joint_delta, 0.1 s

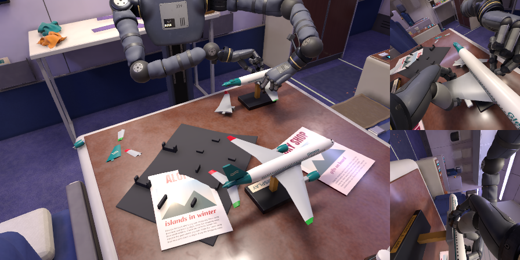R joints 52 -5 -80 94 31 -32 -22, 391 322 852, 53 56 -64, -40 83 39, 2, tips 14 38 125, 24 54 127, 6 55 126, -10 40 66, -21 39 59. L joints 82 59 -90 71 129 -83 -68, 506 336 830, -29 -6 -96, -17 98 -1, 35, tips 11 -21 124, 24 -74 125, 6 -67 125, -10 -43 56, -22 -42 51. Torso joints 586. Base. Camera 1473 -68 1444, -78 7 -62, 14 99 -7

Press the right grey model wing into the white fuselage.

R509504490506492504522501t499499499i500504500m500501502r500500500l500500500 L500501500503500504505484t517474494i498516497m500508497r500501500l501501501 B500500500
